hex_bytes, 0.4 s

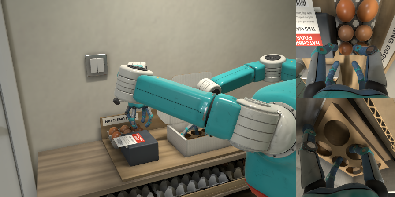R 197 485 981, -9 98 20, -93 -1 -37, 126, tips 0 -88 115, 20 0 123, 0 92 112, -20 0 123. L -49 423 985, 0 100 0, -91 0 41, 52, tips 0 32 123, 33 0 123, 0 -33 123, -33 0 123. Camera 1387, -1 31 95, 100 3 0

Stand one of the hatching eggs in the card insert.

8008008008008008000008008008008008008008008008008008008007DB7FD9388207E67E3963800800800800800800800800800800800800
